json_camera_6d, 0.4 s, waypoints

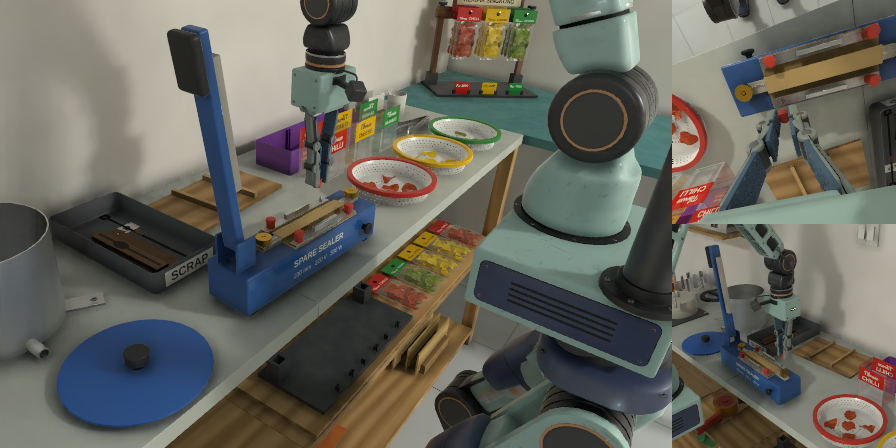R -31 -90 971, -8 87 49, -60 35 -72, 14. Base. Camera 1307, 7 -87 -49
{"arm": {"position": [-0.031, -0.090, 0.971], "rotation": [0.795, 0.350, -0.495, -0.601, 0.353, -0.717], "gripper": 0.014}, "base": [0.000, 0.000, 0.000]}

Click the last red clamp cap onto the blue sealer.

{"arm": {"position": [-0.027, -0.087, 0.969], "rotation": [0.796, 0.344, -0.498, -0.601, 0.353, -0.717], "gripper": 0.008}, "base": [0.000, 0.000, 0.000]}
